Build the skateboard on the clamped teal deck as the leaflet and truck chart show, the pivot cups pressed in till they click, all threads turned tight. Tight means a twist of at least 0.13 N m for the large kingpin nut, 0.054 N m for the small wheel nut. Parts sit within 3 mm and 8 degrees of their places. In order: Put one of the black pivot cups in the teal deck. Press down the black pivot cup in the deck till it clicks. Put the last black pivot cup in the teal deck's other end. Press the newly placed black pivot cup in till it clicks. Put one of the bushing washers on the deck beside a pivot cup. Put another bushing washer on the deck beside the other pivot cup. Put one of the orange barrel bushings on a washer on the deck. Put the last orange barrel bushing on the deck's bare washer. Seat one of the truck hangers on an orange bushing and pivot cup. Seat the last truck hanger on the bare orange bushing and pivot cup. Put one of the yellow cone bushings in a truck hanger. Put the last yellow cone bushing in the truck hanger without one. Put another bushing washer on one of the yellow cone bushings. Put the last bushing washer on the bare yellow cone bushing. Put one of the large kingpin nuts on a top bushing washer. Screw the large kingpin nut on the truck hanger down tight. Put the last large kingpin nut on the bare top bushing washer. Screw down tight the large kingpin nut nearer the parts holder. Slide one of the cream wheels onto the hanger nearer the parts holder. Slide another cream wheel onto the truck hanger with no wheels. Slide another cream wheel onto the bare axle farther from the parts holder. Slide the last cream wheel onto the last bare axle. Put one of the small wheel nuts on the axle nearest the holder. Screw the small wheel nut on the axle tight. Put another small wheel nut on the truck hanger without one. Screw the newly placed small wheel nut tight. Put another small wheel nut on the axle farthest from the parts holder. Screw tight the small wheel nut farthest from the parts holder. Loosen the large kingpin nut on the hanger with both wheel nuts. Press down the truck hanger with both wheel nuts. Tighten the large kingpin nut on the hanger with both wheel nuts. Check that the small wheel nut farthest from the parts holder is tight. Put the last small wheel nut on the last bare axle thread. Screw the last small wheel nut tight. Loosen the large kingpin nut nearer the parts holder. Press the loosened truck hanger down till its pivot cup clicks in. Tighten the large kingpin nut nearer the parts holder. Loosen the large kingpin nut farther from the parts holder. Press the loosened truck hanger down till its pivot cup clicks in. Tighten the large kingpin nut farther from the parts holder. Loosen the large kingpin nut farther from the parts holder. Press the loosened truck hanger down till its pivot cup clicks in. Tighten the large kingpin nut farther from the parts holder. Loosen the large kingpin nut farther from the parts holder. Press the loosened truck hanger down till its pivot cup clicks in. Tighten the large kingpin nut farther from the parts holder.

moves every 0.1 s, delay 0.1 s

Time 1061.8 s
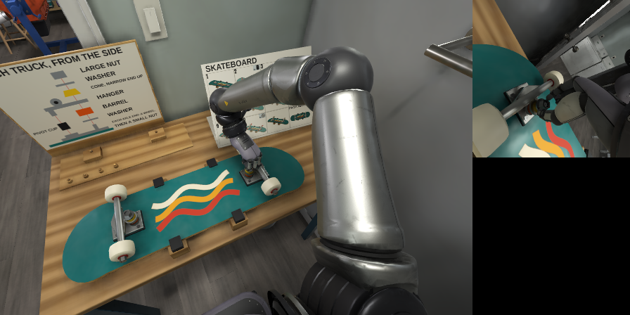C551 R511627345500600500567500425011t513523604i513555605m505536562r492534555e535541317 E475552

R499499499500498500500t499503500i500495500
R500499499500495500500i500495500
R500499499501484500500t500502500i500496499
R500499499501470500500t501508498i502490497m500500498r500500499e493490495
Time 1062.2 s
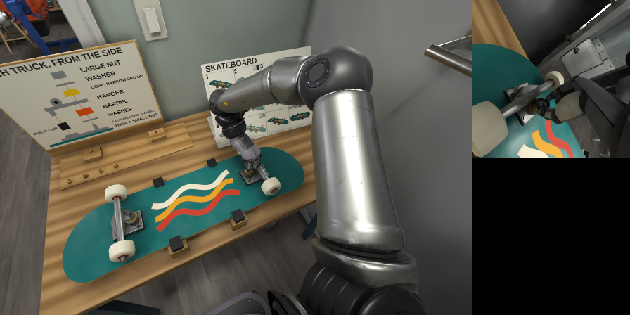C551 R511627344499600500569500427007t513525604i513552606m505536562r492534555e534541317 E475552

R499499499501458500500t502515495i503485494m500500497r500500497
R499499499500451500500t501517494i503484493
R499499499500449499500t501518494i503482493m500500497
R500499500500448499500m500500497r500500498
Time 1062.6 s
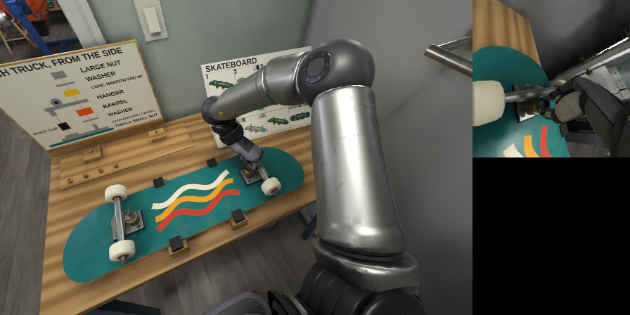C551 R511627344499600500592501461005t513526604i514550605m505536560r492534553e533537315 E475552

R500499499500448500500r500500498
R499499499500448500500m500500497r500500498
R499499499500448500500
R499499499500451500500t505517495m500500497r500500498
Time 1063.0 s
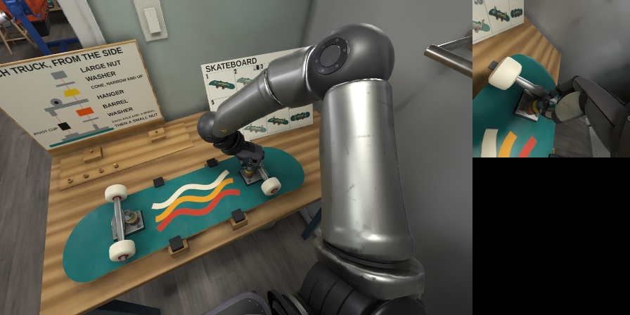C551 R511627345500600500598500520005t511526604i517550606m505536557r492534551e535532311 E475552

R499499499500465500500e511488490
R499499499500481500500
Rt504517494m500501498r500501498
hold
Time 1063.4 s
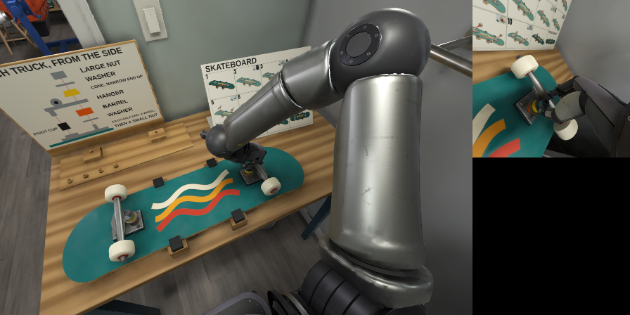C551 R511627345500600499580500560005t513526604i517550606m505537554r492534549e538528308 E475552

hold
Rt503513496i499485494
Rt501504499i499495499
Rt500499500i501501500m500500501r500500501
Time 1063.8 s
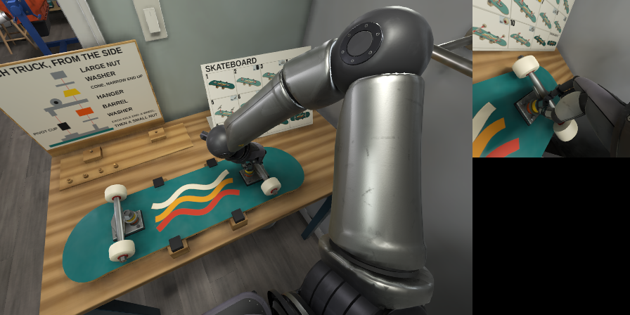C551 R511627345500600500579500561005t513526604i515550606m505538553r492535547e538527308 E475552

Rt500498500i502502500
Rt500497500i501503500
Rt500496500i501503500
Rt500492500i499509499m500499504r500499503
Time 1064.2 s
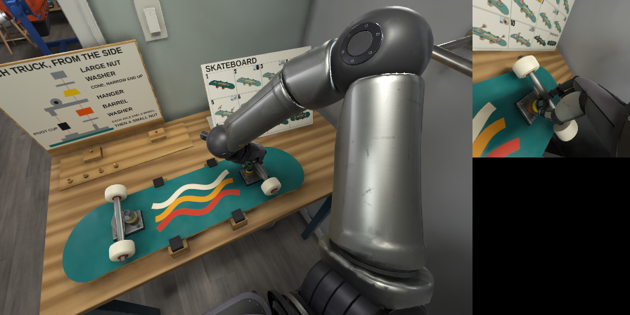C551 R511627345500600499579500561010t513524604i516553606m505538553r492535548e538527308 E475552

Rt500495500i498507499m500500505r500499505
Ri497505499m500500505
Rm500500505r500500504
R499497499i498500500m500499504r500500503
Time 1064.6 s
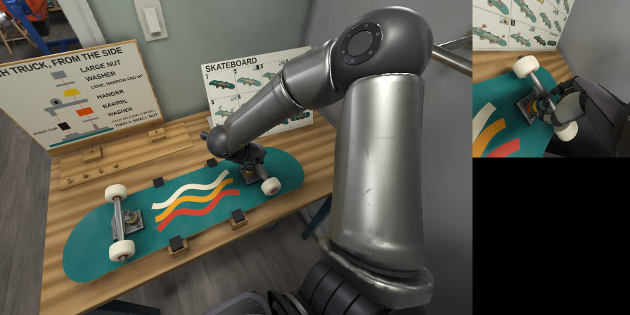C551 R511627345500600499579500561018t513518604i514561605m505537558r492534553e538527308 E475552

R499484499
R500471499500501500500
R501469499500507500500
R504476498500514500500
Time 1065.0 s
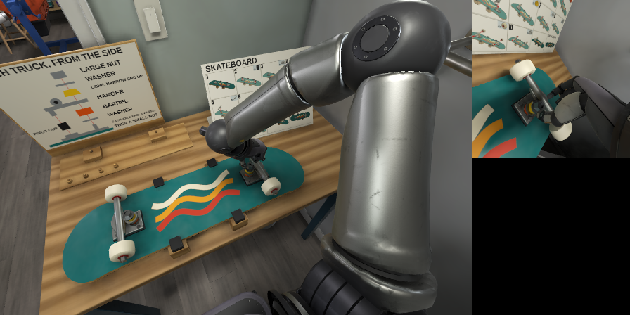C551 R511621345500600500579501561018t513518604i513561605m505536562r492534555e540526306 E475552

R506487499500525500500
R509495500500533500500
R510500500500538500500
R511501500500540499500
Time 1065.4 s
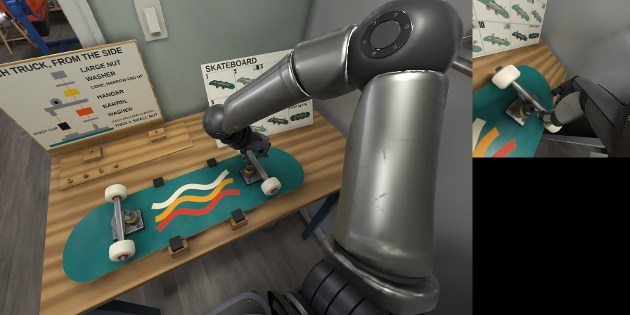C551 R514617345499600500593501536018t513518604i513561605m505536562r492534555e541524305 E475552

R512501500500541499500
R512501500500541499500
R512501499500541500500
R512501499500540500500
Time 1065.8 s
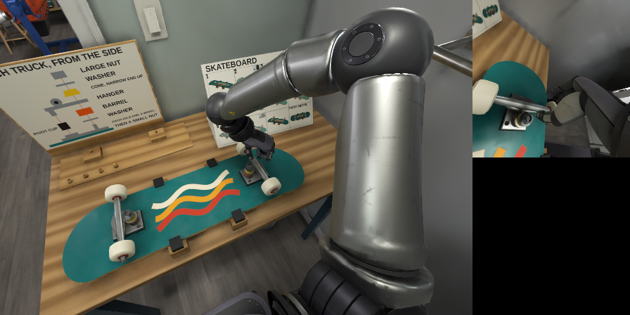C551 R518617345500600500599500490018t513518604i513561605m505536562r492534555e539528308 E475552

R512501499500540500500
R511501500500540500500
R510503500500538500500
R509506500500534500500
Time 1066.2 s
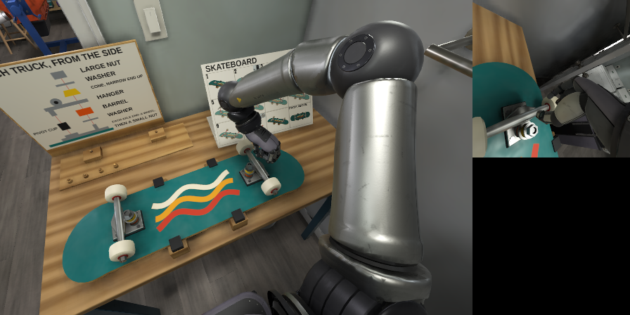C551 R522618345499600500584501446018t513518604i513561605m505536562r492534555e541531311 E475552

R506517499500523500500
R504526499500513500500
R501524499
R500514499500502500500
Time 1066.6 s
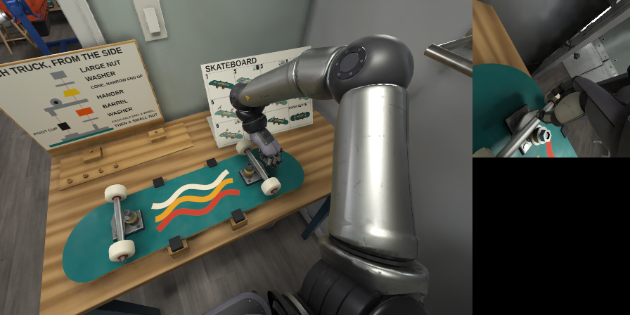C551 R524624345499600500567500426018t513518604i513561605m505536562r492534555e542536314 E475552

hold
hold
hold
hold
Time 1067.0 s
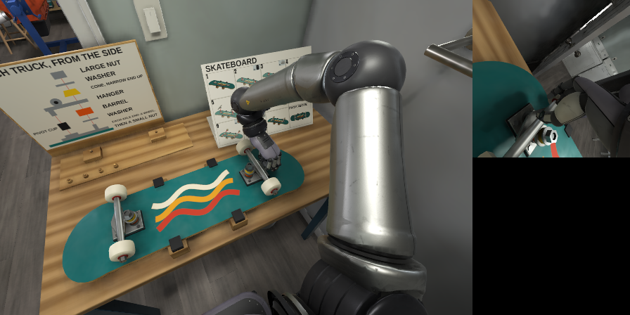C551 R524626345499600500566500425018t513518604i513561605m505536562r492534555e542538315 E475552

R499505500
R498509500
R498511500
R499509500
R500508499
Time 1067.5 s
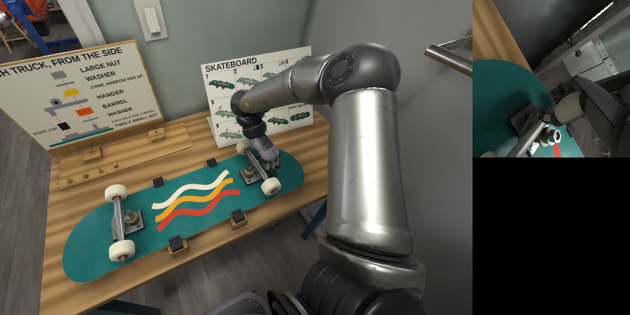C551 R524629346499600500566500425018t513518604i513561605m505536562r492534555e541539316 E475552

R500506499e495502502
R499506499
R499509499
R500511499
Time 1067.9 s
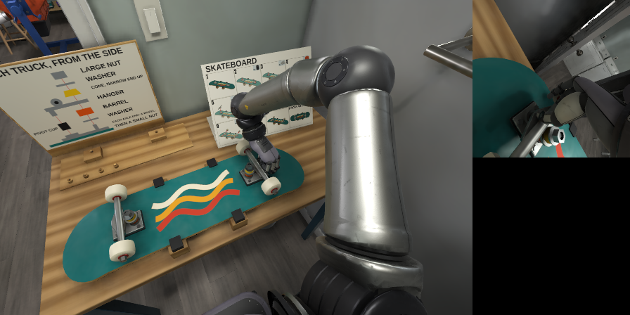C551 R524631346499600501566501425018t513518604i513561605m505536562r492534555e540540317 E475552

R500513499
hold
Rt499499501
hold
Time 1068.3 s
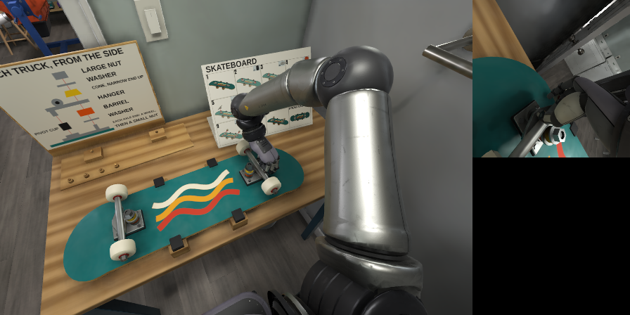C551 R523631347498600502566503425017t513519604i513561605m505536562r492534555e540540317 E475552

hold
R501503499
R501493499
R500483499
R499473499
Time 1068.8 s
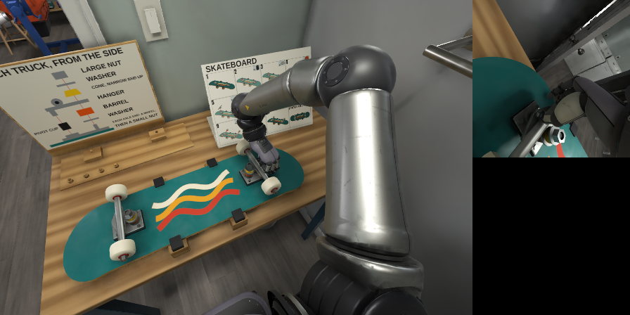C551 R524631346498600502566502425018t513518604i513561605m505536562r492534555e541540316 E475552

R499463498
R499459497
R500468498
hold
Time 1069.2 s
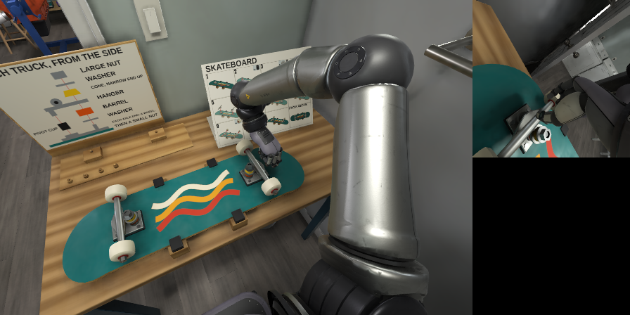C551 R524621346499600500566501425019t512517605i513561605m505536562r492534555e543535313 E475552

hold
hold
hold
B504500500
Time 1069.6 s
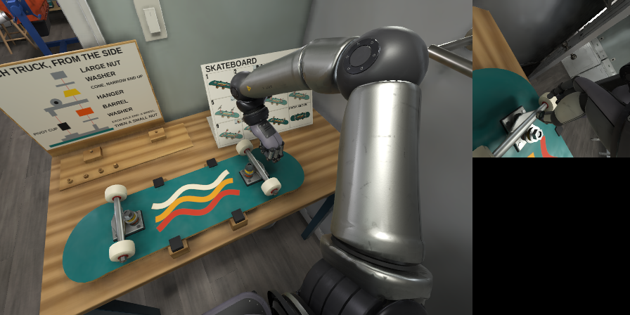C551 R524616345499600500566501425019t512517605i513561605m505536562r492534555e543533312 E475552

B517500499
B533500497
B545499496
B547499497
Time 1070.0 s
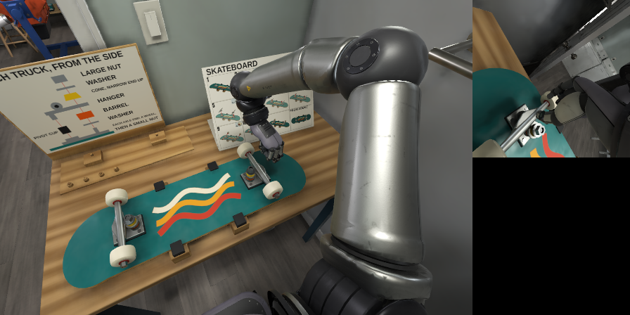C551 R523616346499600501566501425018t512518605i513561605m505536562r492534555e542533314 E475552

B539499497
B523500498
hold
hold
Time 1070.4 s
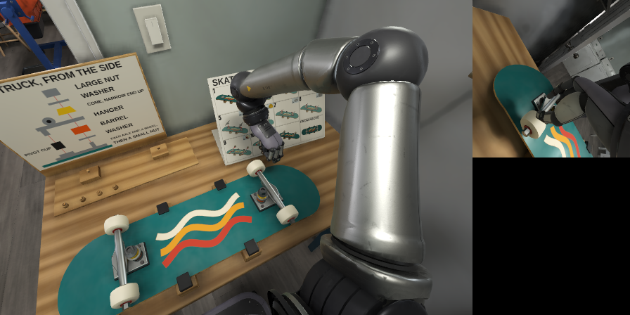C552 R524617344500600499566500425019t512518605i513561605m505536562r492534555e544533309 E475552

hold
hold
hold
hold
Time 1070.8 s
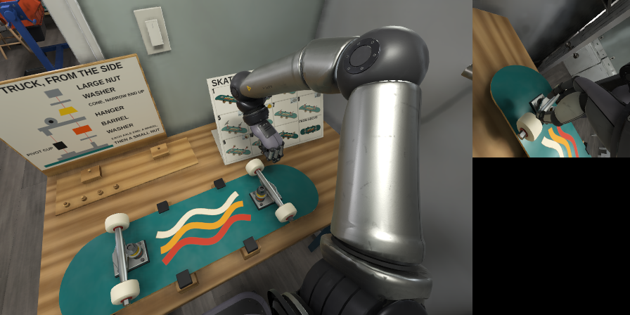C551 R524616346499600500566501425019t512518605i513561605m505536562r492534555e543533312 E475552

hold
hold
R508502492495500512500t500501500i500499500
R517505485490500524500
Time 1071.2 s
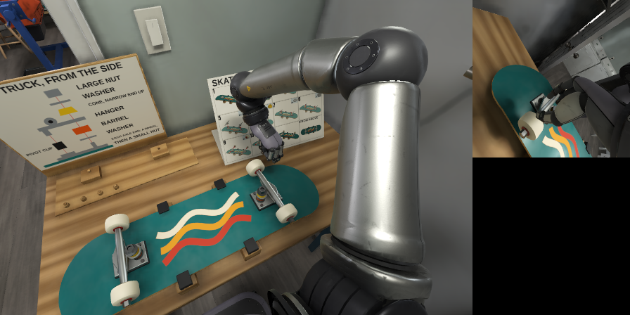C551 R524616346499600500566500425019t512518605i513561605m505536562r492534555e543533312 E475552

R525507479485500533500
R528507477484500536500t500501500
R527508477484500537500
R525509477484500537500
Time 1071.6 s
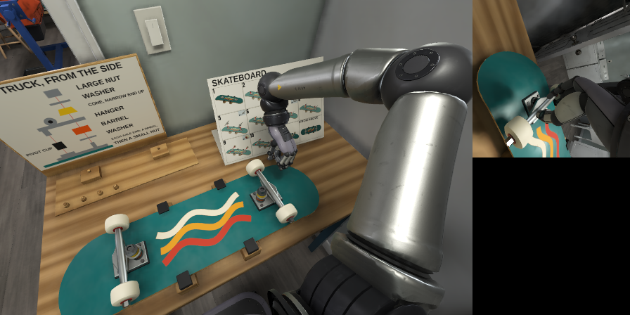C551 R530618340469594486565510424017t512518605i513560605m505536562r492534555e561538309 E475552

R525510477484500537500
R525511477484500537500
R525511477484500537500
R524512477484500536500
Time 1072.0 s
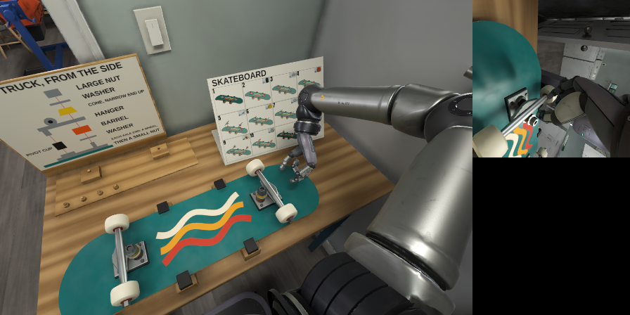C551 R537621332433569471557522421017t512519605i513560605m505536562r492534555e580551303 E475552

R520514480486500531500
R515519484490500524500
R508529490494500515500
R504538494
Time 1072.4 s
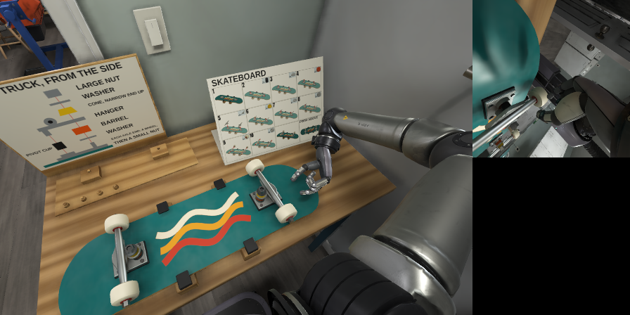C551 R544624325414534462548528417017t512519605i513560605m505536562r492534555e587563300 E475552

R501532497498499503500
hold
R499506500500500500500
hold
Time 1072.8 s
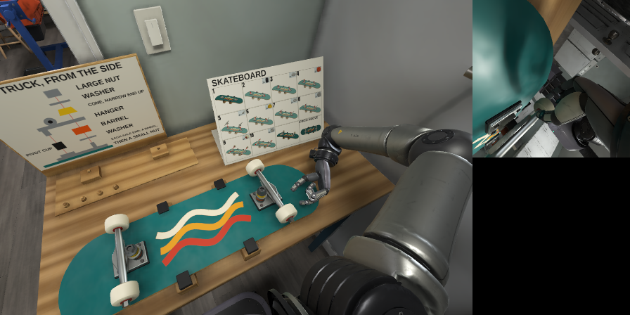C551 R545634324412526460546529416017t513519605i513560605m505536562r492534555e583566304 E475552

hold
hold
R499479500500500499500t500501500i500498500
R498460500500500497500
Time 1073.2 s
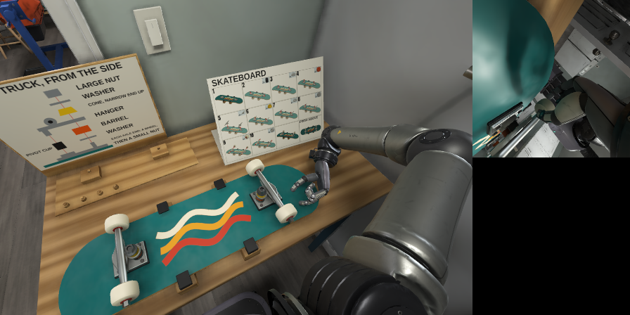C551 R545635324412527461546529416017t513519605i513560605m505536562r492534555e583566305 E475552

R494449503500502490500i500499500e517486479
R489451506500504481500e508479486
R484455512500506471500e495469497
R480457516501507464500
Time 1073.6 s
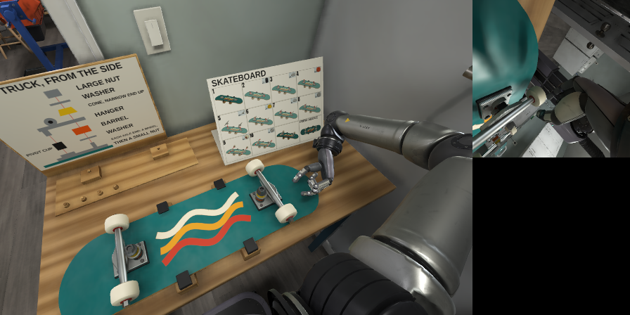C551 R544622325414535463547525415015t513520605i513559605m505536562r492534555e588562299 E475552

R477457517501508461500
R477459516501508462500
R483471511500506472500
R490484506
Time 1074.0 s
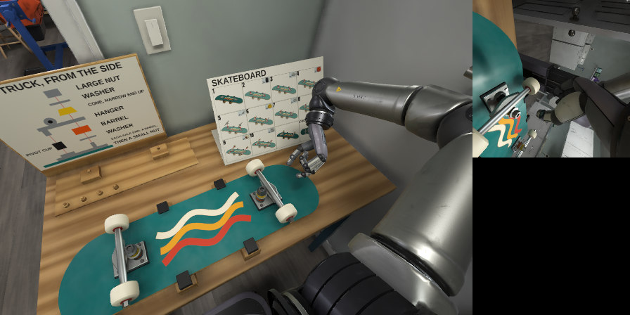C551 R538609331433568470546506411015t513520605i513559605m505536562r492534555e581547301 E475552

R496495502500501495500
hold
hold
hold
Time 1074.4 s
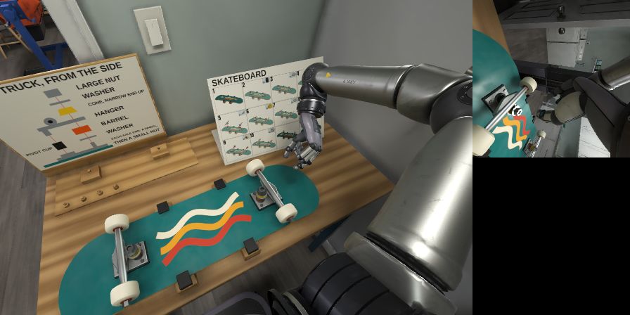C551 R536605333442577472544500410015t513520605i513559605m505536562r492534555e576543303 E475552

R499499499 B496498500
B486492501
B472484503
B461478504
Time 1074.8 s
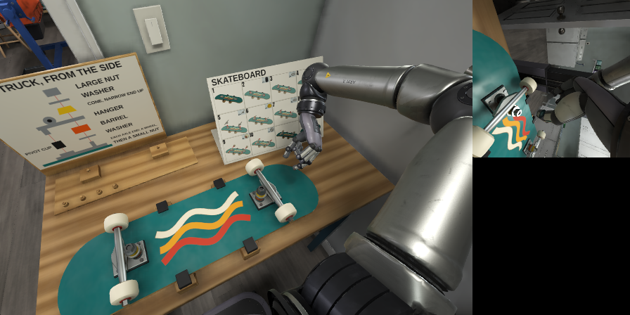C551 R536605332443577472544500410015t513520605i513559605m505536562r492534555e578543302 E475552

B456476503
B459478503
B470484502
B485492501
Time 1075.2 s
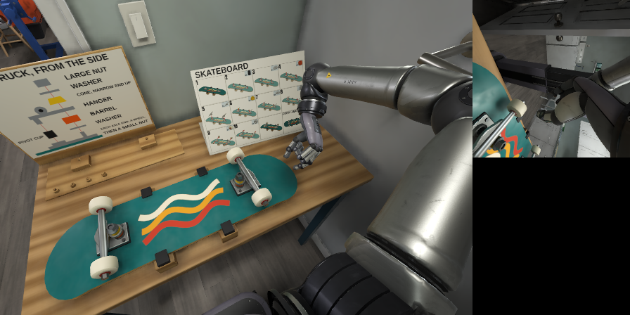C551 R535605333442576472544501410015t513520605i513559605m505536562r492534555e575543304 E475552

hold
hold
hold
hold
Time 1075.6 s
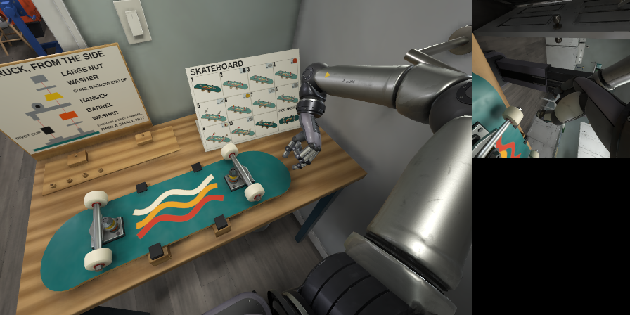C551 R535605333442577472544500410015t513520605i513559605m505536562r492534555e576543303 E475552

hold
hold
hold
hold
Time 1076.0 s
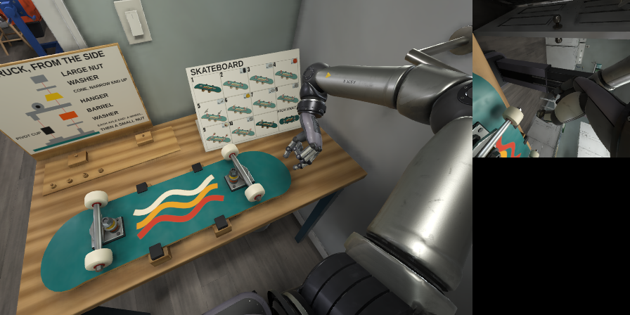C551 R536605333442576472544500410015t513520605i513559605m505536562r492534555e576543303 E475552

R499500500501500500500
R500503503504499498500
R500507507509498496500
R501512514515496494500
